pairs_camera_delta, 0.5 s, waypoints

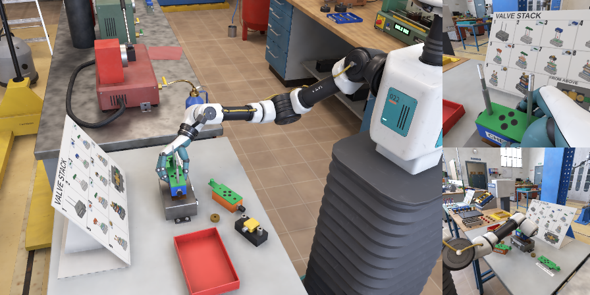R -146 96 1259, 14 99 -5, -93 11 -36, 39, tips 16 19 124, 18 74 125, 4 72 125, -12 70 122, -28 68 109. Base. Camera 1725, 2 -82 -58

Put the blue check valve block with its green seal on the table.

position x=+1 y=-67 z=-46 rotation rx=-0.2 ry=+0.0 rz=-0.1 grip=-15 thumb thumb_x=+4 thumb_y=+52 thumb_z=-25 index index_x=+2 index_y=-32 index_z=-11 middle middle_x=+1 middle_y=-15 middle_z=-5 ring ring_x=+0 ring_y=-8 ring_z=-2 little little_x=+0 little_y=-1 little_z=+0 | base forward=+0 left=+0 turn_left=+0.0
